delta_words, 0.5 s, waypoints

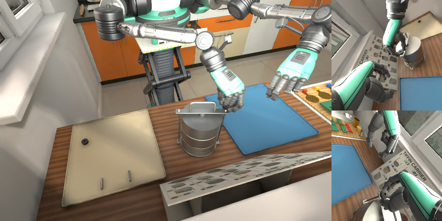R 187 409 430, 0 100 -1, 71 0 -70, 21, tips 15 27 124, 24 63 126, 6 63 126, -10 41 58, -22 41 52. L 338 371 442, -1 100 -1, 72 1 69, 33, tips 15 -23 124, 24 -71 125, 6 -71 125, -10 -40 66, -21 -39 60. Base. Camera 624, -3 70 71, 100 5 0

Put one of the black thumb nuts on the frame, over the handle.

R down 7 cw 6 close 15t501508498i499497499m500496499r500500500l500500500 L right 0 open 1t500500500i500501500m500500500r500500499l500500500 B500500500
